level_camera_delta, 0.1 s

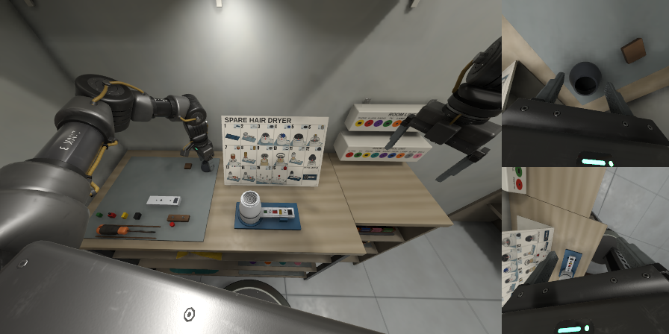R 396 299 281, 0 100 0, 52 0 -86, 110. L -210 597 538, 0 100 0, -68 0 73, 75. Base. Camera 640, 0 76 65, 100 0 0

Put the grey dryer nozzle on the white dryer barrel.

R500500500 L500516500500500500500 B500500500
